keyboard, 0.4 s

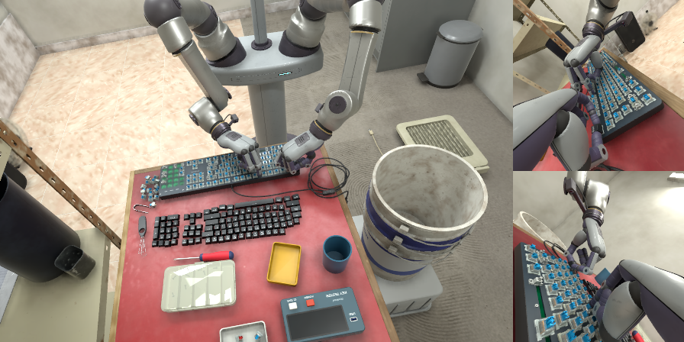R -82 761 585, 29 82 -50, 68 -54 -49, 0, tips 24 49 88, 22 52 137, 5 36 98, -11 31 89. L 32 779 596, -4 99 -15, 96 8 26, 0, tips 17 -38 113, 24 -63 114, 6 -31 81, -11 -28 71. Camera 1546, -9 79 61, 99 11 0

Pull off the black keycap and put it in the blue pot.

R> index 1 3 1 L> r11 thumb 0 -2 0 index 0 2 -1 middle 0 -1 -1
